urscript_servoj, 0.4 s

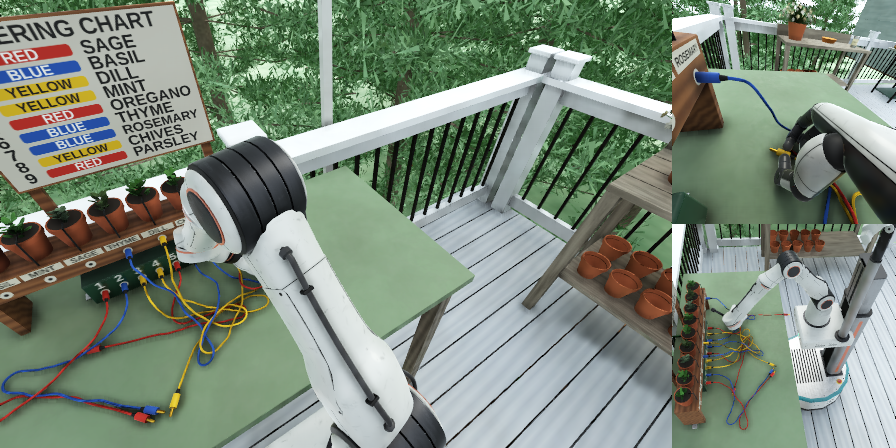R joints -13 32 108 -70 75 154, 604 -69 0, 37 -23 -90, -52 -85 0, 0, tips 24 58 153, 26 87 155, 9 64 89, -14 61 80, -32 60 72. Torso joints 471. Base. Head -33 44. Camera 10 112 721, 61 -39 -69, -54 -84 0
servoj([-0.2219, 0.5663, 1.8877, -1.2223, 1.3049, 2.6954])
rq_move(255)
set_thumb([0.024, 0.058, 0.153])
set_index([0.026, 0.087, 0.155])
set_middle([0.009, 0.064, 0.089])
set_ring([-0.014, 0.061, 0.080])
set_little([-0.032, 0.060, 0.072])
set_torso([0.471])
set_base([0.000, 0.000, 0.0000])
set_head([-0.5712, 0.7664])

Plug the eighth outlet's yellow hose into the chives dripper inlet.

servoj([-0.2433, 0.5627, 1.8483, -1.2089, 1.3477, 2.6563])
set_thumb([0.026, 0.066, 0.150])
set_index([0.027, 0.079, 0.152])
set_middle([0.009, 0.065, 0.089])
set_ring([-0.015, 0.062, 0.078])
set_little([-0.031, 0.060, 0.071])
set_base([0.000, 0.000, -0.0001])
